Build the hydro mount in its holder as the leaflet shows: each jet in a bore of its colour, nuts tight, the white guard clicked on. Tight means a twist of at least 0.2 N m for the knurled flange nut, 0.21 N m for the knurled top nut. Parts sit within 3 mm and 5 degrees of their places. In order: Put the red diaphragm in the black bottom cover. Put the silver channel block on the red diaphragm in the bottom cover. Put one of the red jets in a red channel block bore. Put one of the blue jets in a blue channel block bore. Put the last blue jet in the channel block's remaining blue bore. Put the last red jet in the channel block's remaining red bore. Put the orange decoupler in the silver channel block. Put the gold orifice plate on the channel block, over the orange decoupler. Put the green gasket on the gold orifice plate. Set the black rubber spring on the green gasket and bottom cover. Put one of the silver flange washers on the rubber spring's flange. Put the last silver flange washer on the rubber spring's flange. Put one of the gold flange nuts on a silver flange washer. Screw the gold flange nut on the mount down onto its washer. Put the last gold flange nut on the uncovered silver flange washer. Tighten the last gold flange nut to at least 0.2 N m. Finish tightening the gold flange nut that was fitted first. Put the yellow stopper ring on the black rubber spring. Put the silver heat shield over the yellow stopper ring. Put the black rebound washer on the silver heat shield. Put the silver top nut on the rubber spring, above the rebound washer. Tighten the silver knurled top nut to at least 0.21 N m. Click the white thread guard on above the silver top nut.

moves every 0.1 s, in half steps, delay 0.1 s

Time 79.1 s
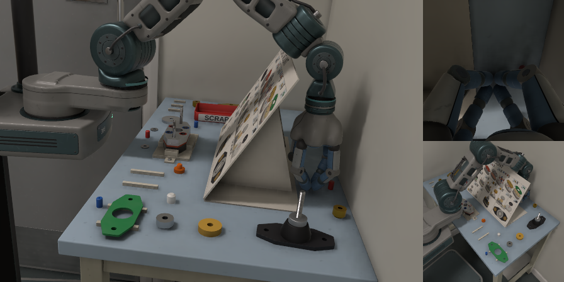C521 R563599458508600499564494423021t500479657i520500657m500519657r480500657e499495476

R521504519499500487500m500506501
R515504510500500492500
R508500506t500499500
R503500503
hold
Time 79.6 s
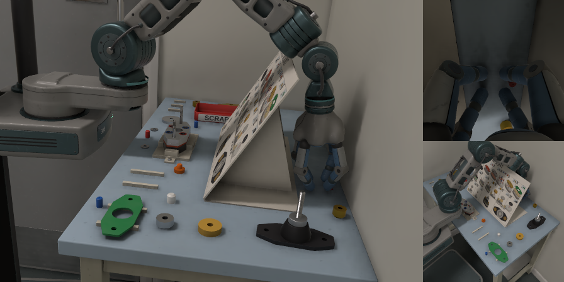C521 R566600461515599499563490423032t500475658i526500657m500525658r475500658e499495478

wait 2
R504500499499500499500
R511500497
R513498499
R513498499
hold
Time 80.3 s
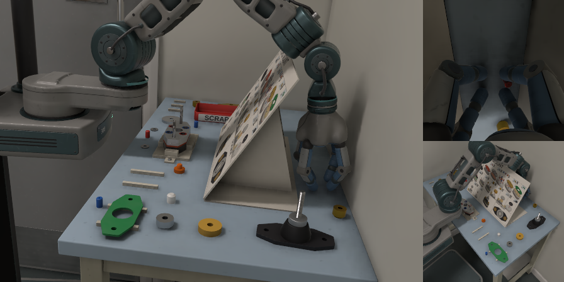C521 R568600461515599498563489423032t500474658i526500657m500526658r475500658e500496478

hold
hold
Rt500505500i495500500m500494500r505500500
hold
Rt500505500i495500500m500494500r505500500
Rt500505500i495500500m500494500r506500500
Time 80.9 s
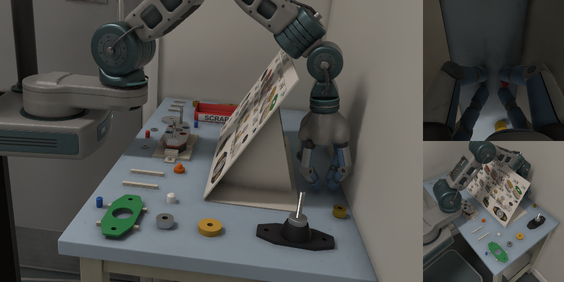C521 R569600461515599498563489423023t500479658i522500658m500521658r478500658e500496478

Rt500505500i495500500m500494500r505500500
Rt500505500i500500499m500499500r506500500
Rt500505500i501500500m500500499r506500500
Rt500505500r506500500
Rt500505500r506500500
